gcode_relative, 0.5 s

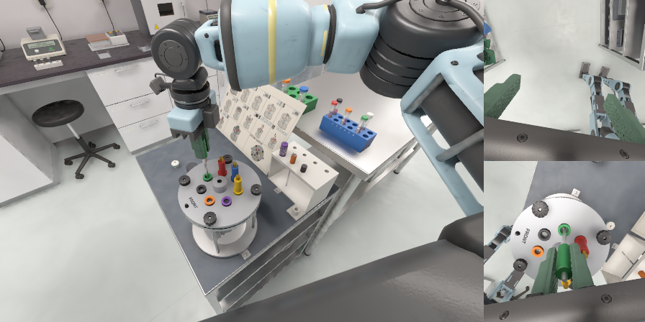R 502 -25 310, -1 0 -100, 84 -54 -1, 16. L 308 411 386, 0 0 -100, 0 -100 0, 110. Base. Head -16 46. Camera 158 -22 618, 67 -19 -72, -27 -96 0

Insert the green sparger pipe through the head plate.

T1 G91 G1 X-0.2 Y-0.2 Z-66.0 A0.0 B0.0 C0.0 S7.4
